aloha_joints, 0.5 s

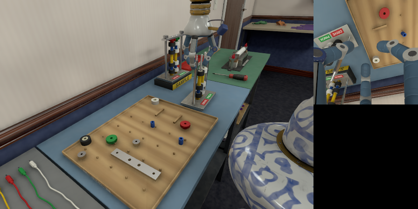R joints -14 10 -36 112 7 60 -64, 422 -121 1018, 0 0 -100, 77 64 0, 43, tips 0 -30 147, 26 14 147, -26 15 147. Torso joints 515. Base. Camera 184 442 1220, 50 -69 -52, -82 -57 -4
[-0.240, 0.175, -0.621, 1.959, 0.114, 1.044, -1.122, 0.30, 0.000, -0.030, 0.147, 0.026, 0.014, 0.147, -0.026, 0.015, 0.147, 0.515, 0.000, 0.000, 0.000]

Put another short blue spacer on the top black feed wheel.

[-0.422, 0.182, -0.548, 2.204, 0.139, 0.791, -0.587, 0.30, 0.000, -0.029, 0.147, 0.025, 0.014, 0.147, -0.025, 0.014, 0.147, 0.515, 0.000, 0.000, 0.000]
